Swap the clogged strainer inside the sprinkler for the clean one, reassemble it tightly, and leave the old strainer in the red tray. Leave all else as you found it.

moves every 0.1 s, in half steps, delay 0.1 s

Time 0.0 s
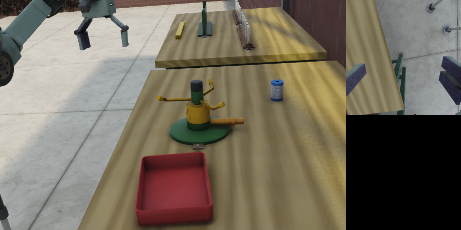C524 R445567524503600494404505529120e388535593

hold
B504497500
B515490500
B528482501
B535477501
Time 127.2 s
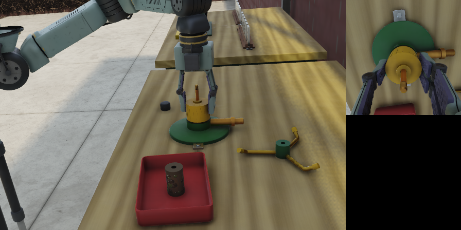C524 R508591462500600500596500472055e455537535

R500500500500608500500
R500500500500610500500
R500500500500610500500e512530499
R500500500500608500500
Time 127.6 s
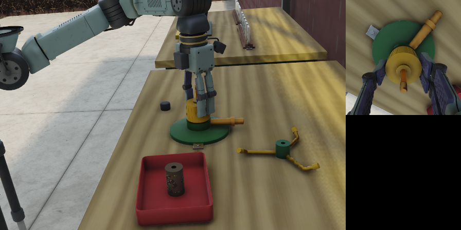C524 R508591463500600500536500407055e457544536

R500500500500610500500
R500500500500610500500
R500500500500612500500
R500500500500608500500
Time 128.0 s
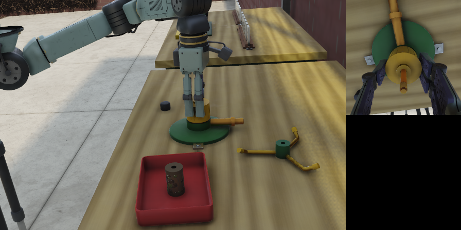C524 R508591463500600500464500407055e458547536

R500500500500608500500
R500500500500610500500
R500500500500608500500
R500500498500610500500e500498498
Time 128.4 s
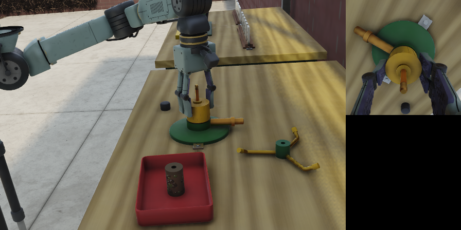C524 R508591463500600500407500463055e459550536

R500500500500610500500e496486501
R500500500500608500500
R500500500500608500500
R500500500500610500500
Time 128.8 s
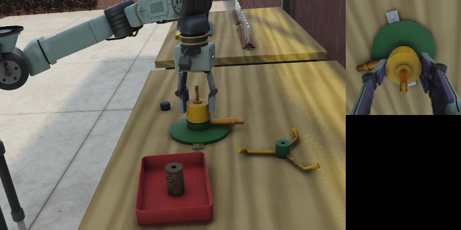C524 R508591463500600500410500543055e459550536

R500500500500610500500e498494500
R500500500500608500500
R500500500500610500500
R500500500500608500500
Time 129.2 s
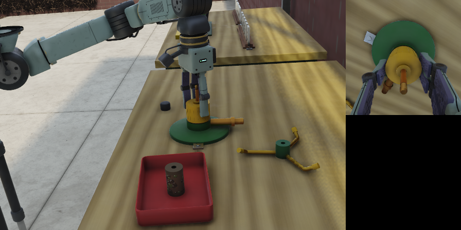C524 R508591462500600500471500596055e459550536

R500500500500608500500
R500500500500608500500
R500500500500602500500
R500500500500564500500
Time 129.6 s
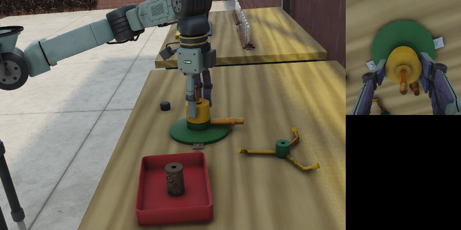C524 R508592462500600500550500587055e460553536

R500500500500522500500
hold
hold
R500500500500500500511
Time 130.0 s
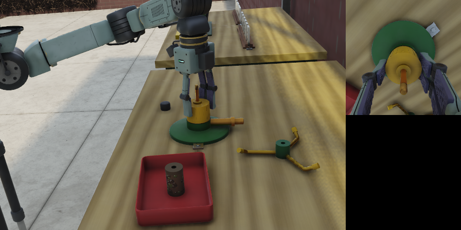C524 R508592462500600500573500569055e460554536

hold
hold
hold
R500500500500492500500
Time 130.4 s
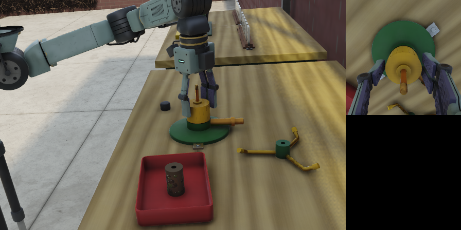C524 R508592462500600500573500569066e460554536

R500500500500454500500
R500500500500412500500
R500500500500394500500
R500500500500390500500
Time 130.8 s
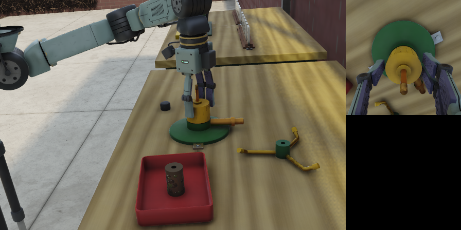C524 R508592462500600500545500589066e460553536

R500500500500390500500
R500500500500390500500
R500500500500392500500
R500500500500392500500
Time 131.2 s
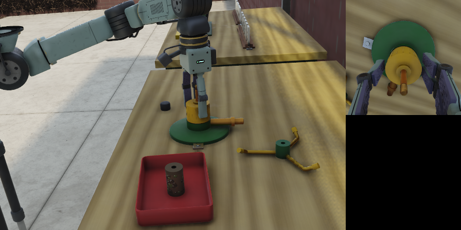C524 R508592462500600500464500593066e459550536

R500500500500390500500
R500498500500392498500
R500500500500390498500
R500500500500390500500
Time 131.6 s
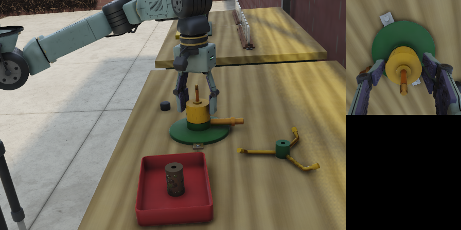C524 R508592462500600500404500527066e458545536

R500500500500392500500
R500500500500388500500
R500500502500390500500
R500500500498390500500
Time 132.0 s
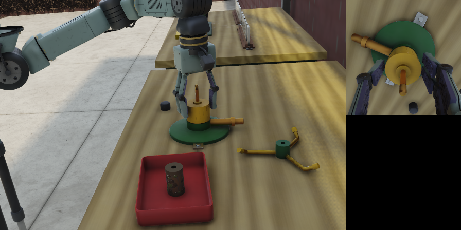C524 R508592462500600500410500456066e457542536

R500498500500390500500e498494500
R500500500500390500500
R500502500500392500500
R500500500500392500500e500504502
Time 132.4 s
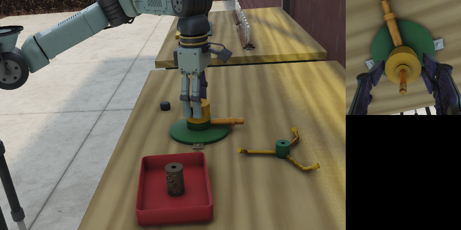C524 R508592462500600500472500404066e456539536

R500498500500392500500e502510502
R500500502500390500500
R500500500500388500500e500500500
R500498500500396500500e504506499
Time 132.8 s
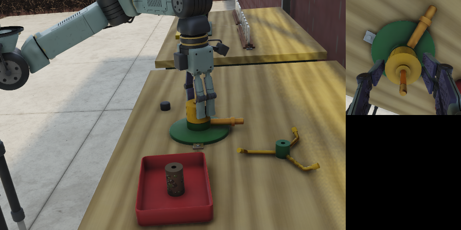C524 R508592463500600500551500414066e455539536

R500502500500436500500
hold
hold
R500500500500500500478
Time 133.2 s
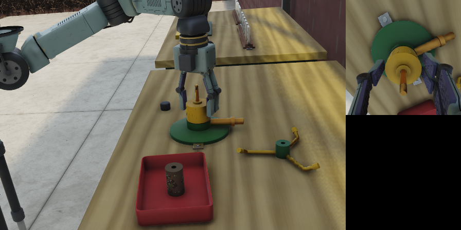C524 R508592462500600500586500449066e455539536

hold
hold
hold
hold
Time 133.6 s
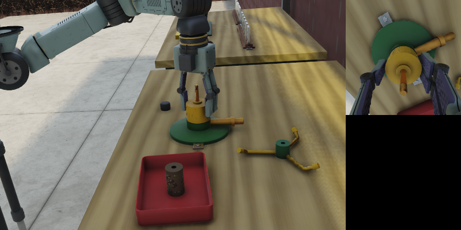C524 R508592462500600500586500449056e455539536

hold
hold
hold
R502500500500508500500
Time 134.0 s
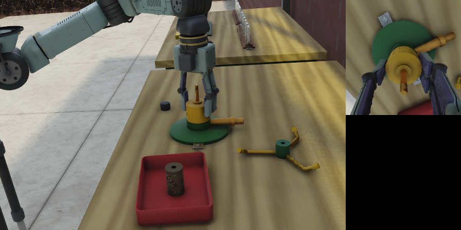C524 R508592462500600500586500449055e455539536

R502500500500542500500
R502500500500580500500
R502500500500598500500
R502500500500598500500
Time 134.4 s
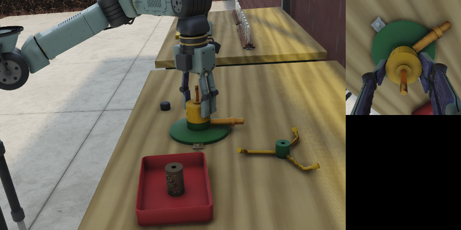C524 R508592463500600500566500425055e456541536

R502500500500600500500
R502500500500600500500
R502500500500600500500
R502500500500602500500
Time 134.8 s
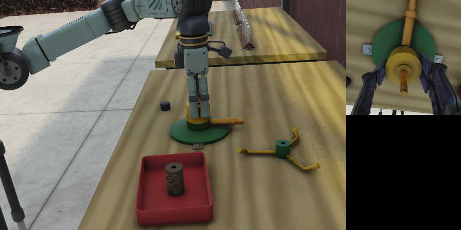C524 R508592463500600500498500400055e457545536

R500500498500602500500
R500500498500598500500
R500500498500588500500
R500500498500568500500
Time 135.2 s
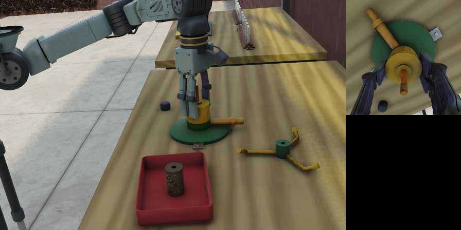C524 R508592463500600500430500428055e458548536

R500500500500538500500
R498500500500518500500
hold
hold
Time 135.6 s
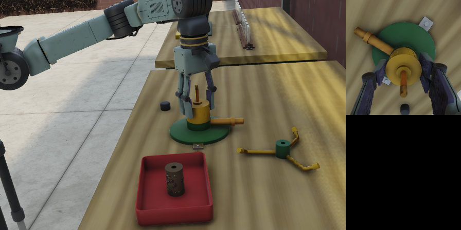C524 R508592462501600500412500453055e459549536

R498500502500518502500
R498500502500532502500
R498500502500524500500
R498500502502512500500
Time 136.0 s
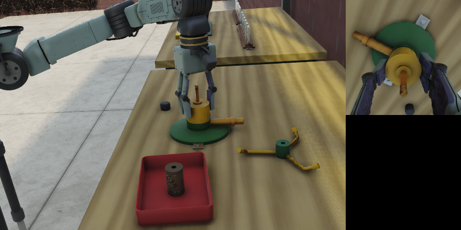C524 R508592462500600499407500462056e459550536

hold
hold
R500500502500506500514
hold
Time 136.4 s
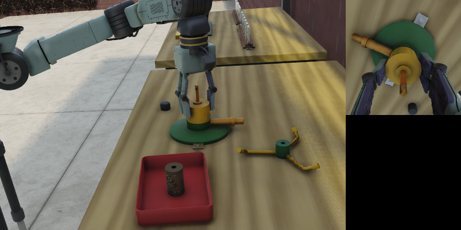C524 R508592462500600500406500465055e459550536

hold
hold
hold
hold
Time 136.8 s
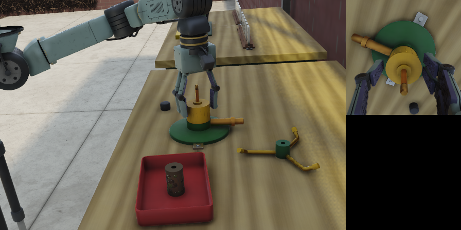C524 R508592463500600500406500467070e459550536

hold
hold
R500486500
R500470500
R500444498
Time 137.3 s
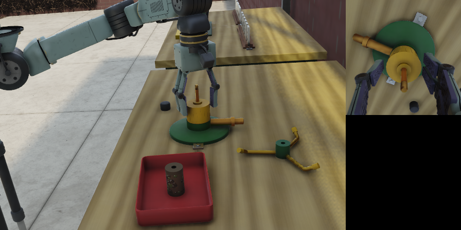C524 R508590463500600500406500467070e459549536

R500424498
R502418498498498498500
R507424494495492497487
R524440480491484494500
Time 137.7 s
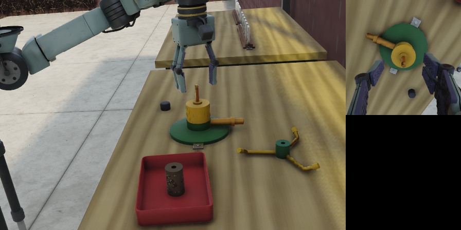C524 R508574462501600498406500466070e457542533

R542460465486478491500
R559480451481474488500
R567494441480474484500
R572500436480472484500
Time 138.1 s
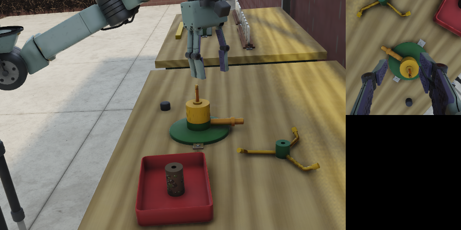C524 R518566454509599488413502450057e457538526

R575502437480472484500
R575504439480472484500
R571506440482472481500
R566514443482472481500
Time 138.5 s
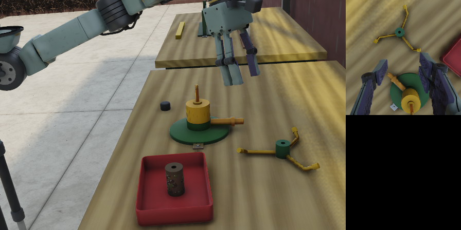C524 R534566440523595477426502433057e459540514

R559524451482472481500
R551540459482472481500
R540554467484472481500
R530566477486474481500e514542530
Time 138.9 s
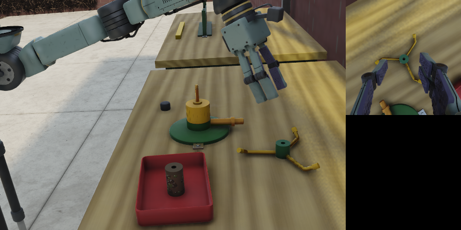C524 R546573430541587473442501419057e460544508

R519570486488478482500e512542536
R510558492489484488500e507528531
R502536498494490493500
R500518500
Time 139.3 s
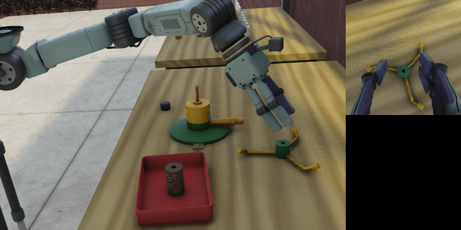C524 R550586427554580473455500411057e463552514

hold
hold
hold
R498510500
R500524500500500500489
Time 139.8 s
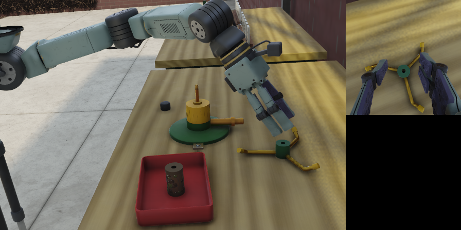C524 R550587427555579473456500410057e463552515

R500542500
R500550500
R500542500
R500530500
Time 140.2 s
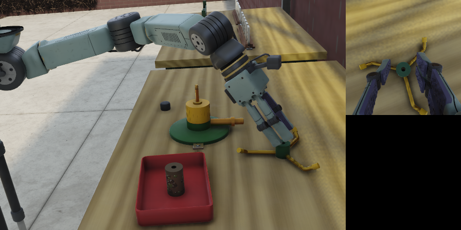C524 R550596427555579474456500410046e464557516

R500516500
hold
hold
R500498500500500500472
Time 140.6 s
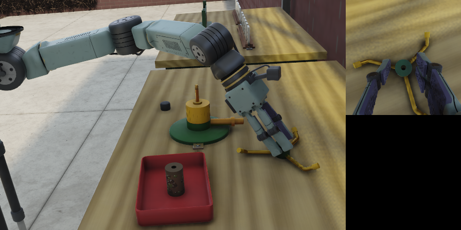C524 R550599427555579473456500410046e464558517

hold
hold
hold
hold
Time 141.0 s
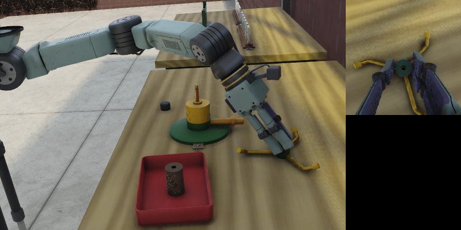C524 R550599427555579473456500410029e464558517

hold
hold
hold
hold
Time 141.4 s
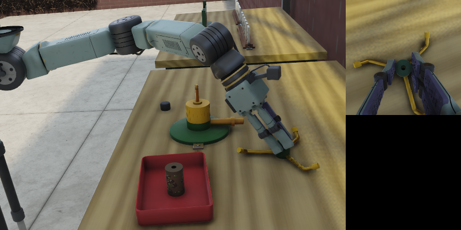C524 R550599427555579473456500410029e464558517

hold
R500486500
R500468500
R500438500
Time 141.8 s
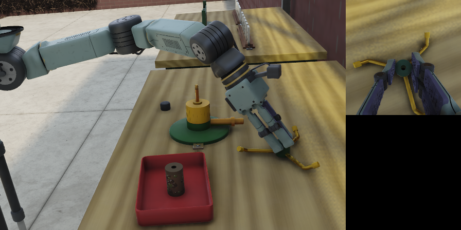C524 R550597427555580474456500410028e464557516

R498416500
R493398506500498500500
R484394512500496500500
R472402524500496498500
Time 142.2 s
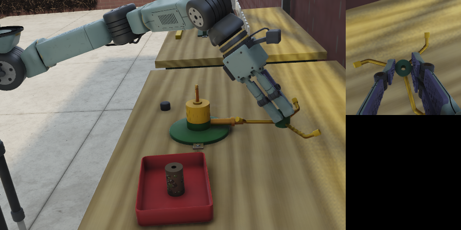C524 R549578428555580474457500410028e462549514

R458414535500496498500
R441442551500496500500
R429472560500496502500e487496583
R422490568500496502500e487510591
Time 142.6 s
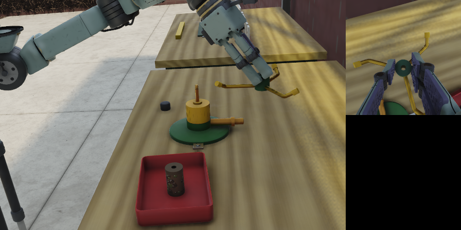C524 R538562437557579475460501409028e458539523

R417498573500496502500e476504597
R413500574500496502500
R417502571500496502500
R422510568500496502500
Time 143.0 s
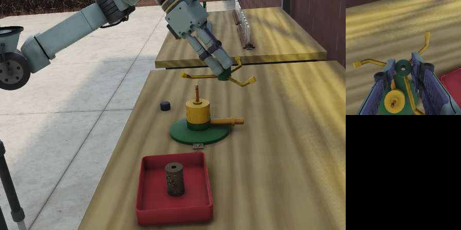C524 R520561452557579477462500407028e453540544

R432516557
R453524539500498502500
R479526519
R493520506500498502500
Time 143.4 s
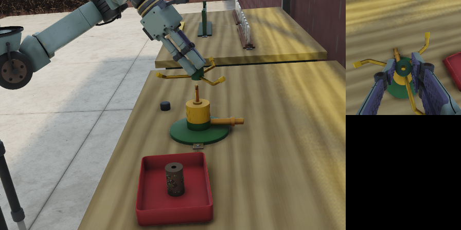C524 R507565462557579478464500407028e446540558

hold
hold
hold
R500504500
R500506500
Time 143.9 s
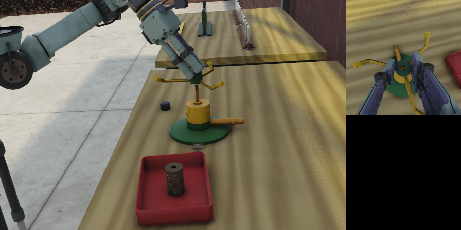C524 R507567463557579479465500407028e445541559

R500510500
R498512500
R498512500
R500512500
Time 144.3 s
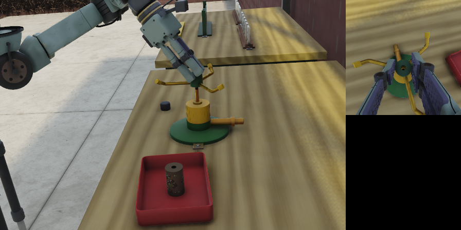C524 R507569463557579479465500406028e446542560

R500512500
R500510500
R500506500
hold
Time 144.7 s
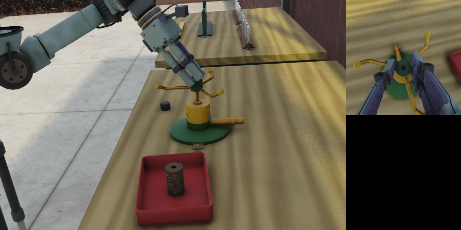C524 R507572463557579478465500407028e446543560

hold
hold
R500508500
R500518500
R500524500
